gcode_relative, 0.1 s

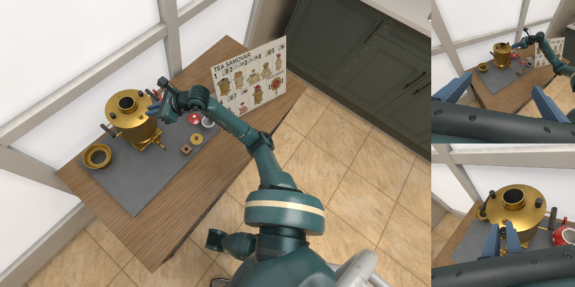R 479 -500 306, 81 1 -59, 1 -100 0, 12. L 378 44 572, 29 -83 -48, -96 -26 -12, 110. Base. Camera 240 -121 971, -1 -41 -91, -98 -16 8

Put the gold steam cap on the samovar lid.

T1 G91 G1 X7.1 Y-1.2 Z-1.7 A0.0 B0.0 C0.0 S6.2
